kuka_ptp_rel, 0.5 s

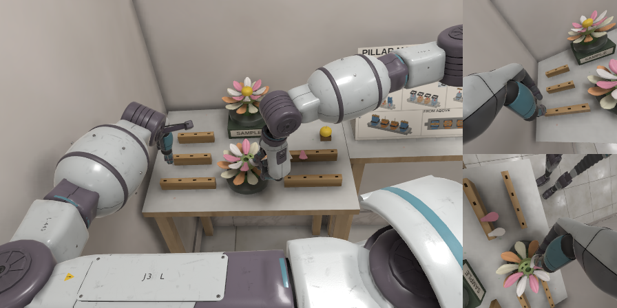R joints 96 8 -96 99 73 -73 -107, 600 234 116, 64 35 -68, -68 -14 -72, 0, tips 22 45 153, 25 66 156, 9 55 81. L joints 108 78 -104 106 -115 47 -141, 683 480 170, 0 0 -100, -100 0 0, 5, tips 21 -40 153, 24 -76 155, 8 -55 93. Torso joints 526. Base. Camera -100 410 928, 68 -10 -72, -25 -96 -11

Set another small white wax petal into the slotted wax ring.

R: PTP_REL {A1 -0.20, A2 -0.79, A3 0.60, A4 -2.41, A5 3.42, A6 -1.32, A7 -2.17}
L: PTP_REL {A1 0.01, A2 -0.02, A3 0.01, A4 0.03, A5 -0.04, A6 0.04, A7 0.05}
L: GRIP(4.9)
